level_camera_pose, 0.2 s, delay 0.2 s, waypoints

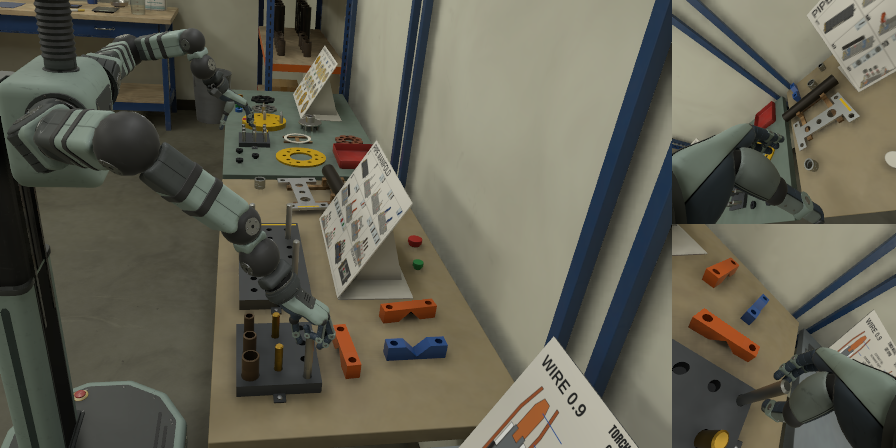R 8 691 846, 0 100 0, 99 0 -12, 26, tips 13 20 104, 20 59 106, 6 59 105, -8 34 55. L -255 556 1660, 0 100 0, -83 0 -56, 81, tips 13 10 103, 18 -89 104, 3 -89 105, -11 -90 102. Base. Camera 808, 4 46 89, 100 -8 0
R502673461500600500599500488026t500500500i500500500m500500500r500500500 L436639665500600500417500444081t500500500i500500500m500500500r500500500 B500500500

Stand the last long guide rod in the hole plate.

R502675461501600499599499489010t500507500i500490500m500490500r500500499
